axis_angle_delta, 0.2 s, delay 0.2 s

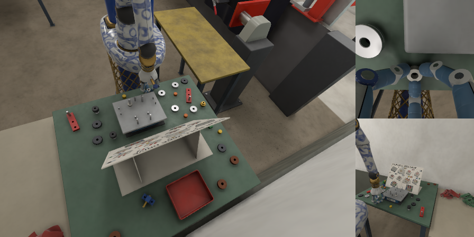R 337 -1 14, 1 -1 -100, -47 -88 0, 16, tips 0 -16 146, 14 8 146, -15 9 146. Base. Camera 914 -191 725, -42 31 -85, 42 90 12

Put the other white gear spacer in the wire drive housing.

position: 0.1 0.0 1.0; gripper: 0.2; thumb: 0.0 0.9 -0.4; index: -1.2 -0.7 -0.6; middle: 1.2 -0.7 -0.6
base: 0.0 0.0 0.0
